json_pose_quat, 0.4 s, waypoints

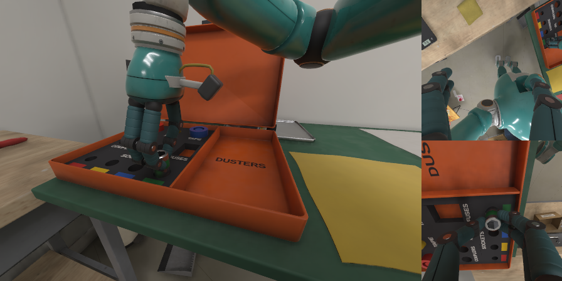R 382 -143 958, 12 7 -99, -51 86 0, 17, tips 0 -17 145, 12 17 146, -12 17 147. L 290 234 1352, 0 0 -100, 0 -100 0, 126, tips 0 75 145, 12 -74 147, -12 -74 147. Base. Head -43 23. Camera 176 -63 1070, 67 -63 -39, -68 -73 0
{"right": {"position": [0.382, -0.143, 0.958], "rotation": [0.069, -0.265, 0.962, 0.019], "gripper": 0.017, "thumb": [0.000, -0.017, 0.145], "index": [0.012, 0.017, 0.146], "middle": [-0.012, 0.017, 0.147]}, "left": {"position": [0.290, 0.234, 1.352], "rotation": [0.001, -1.000, 0.000, 0.001], "gripper": 0.126, "thumb": [0.000, 0.075, 0.145], "index": [0.012, -0.074, 0.147], "middle": [-0.012, -0.074, 0.147]}, "base": [0.000, 0.000, 0.000], "head": [-0.750, 0.400]}

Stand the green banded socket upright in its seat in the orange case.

{"right": {"position": [0.381, -0.142, 0.957], "gripper": 0.003, "thumb": [0.000, -0.002, 0.139], "index": [0.012, 0.006, 0.142], "middle": [-0.012, 0.005, 0.142]}}
